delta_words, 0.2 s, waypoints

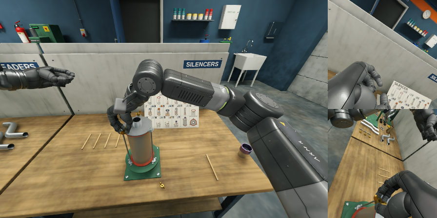R -140 290 293, 0 100 0, -95 0 30, 5, tips 15 35 124, 24 57 126, 5 53 125, -10 43 56, -22 41 51. L -359 159 454, 85 34 40, 42 0 -91, 7, tips 18 -31 107, 18 -63 108, 7 -44 74, -10 -40 66, -22 -39 59. Base. Head -5 31. Camera 628, 0 56 83, 100 -1 0

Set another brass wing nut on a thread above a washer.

R left 30 down 11 away 41 cw 7 close 5t502515495i497489496m500496498r500499500l500500500 L right 0 tipaway 0 open 1t500501499i501500500m500500500r500500500l500500500 B500500500 E500500
